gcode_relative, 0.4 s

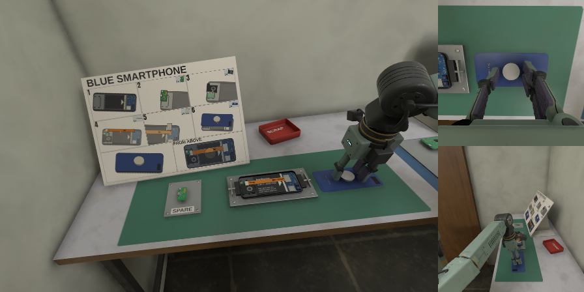R 662 95 26, 22 3 -97, 11 -99 -1, 46. Camera 249 354 443, 79 10 -60, 5 -99 -11

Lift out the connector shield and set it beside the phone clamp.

G91 G1 X-0.3 Y0.9 Z12.5 A0.0 B0.0 C0.5 S46.0
